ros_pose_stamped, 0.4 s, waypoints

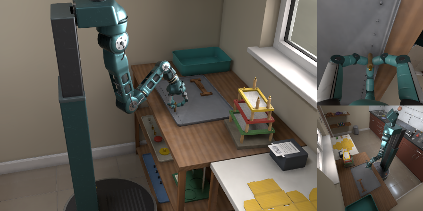R 405 127 35, 0 0 -100, -95 30 0, 12, tips 0 -14 136, 13 7 136, -12 7 137. Base. Camera -92 -1473 1056, 21 83 -52, 97 -24 0
pose: {position: {x: 0.4047, y: 0.1272, z: 0.0345}, orientation: {x: 0.590, y: -0.807, z: 0.000, w: 0.003}}
gripper: {position: 0.0122}
thumb: {thumb_x: 0.0000, thumb_y: -0.0141, thumb_z: 0.1363}
index: {index_x: 0.0129, index_y: 0.0074, index_z: 0.1363}
middle: {middle_x: -0.0123, middle_y: 0.0071, middle_z: 0.1367}
base: {forward: 0.0000, left: 0.0000, turn_left: 0.000}

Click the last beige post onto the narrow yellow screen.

pose: {position: {x: 0.4066, y: 0.1252, z: 0.0482}, orientation: {x: 0.590, y: -0.807, z: 0.000, w: 0.003}}
gripper: {position: 0.0000}
thumb: {thumb_x: 0.0000, thumb_y: -0.0001, thumb_z: 0.1258}
index: {index_x: -0.0065, index_y: -0.0038, index_z: 0.1201}
middle: {middle_x: 0.0074, middle_y: -0.0043, middle_z: 0.1194}
